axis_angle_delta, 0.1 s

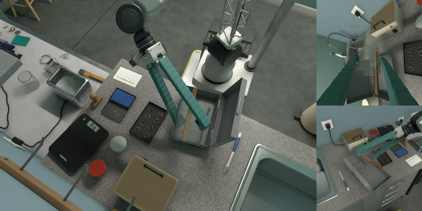R 663 -18 162, 38 69 -62, -12 -63 -77, 119. Camera 975 13 933, -38 -20 -90, -40 92 -3

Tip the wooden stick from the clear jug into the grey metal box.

position: -2.8 -0.1 -2.0; rotation: -0.12 -0.94 0.32 8.6; gripper: 10.4
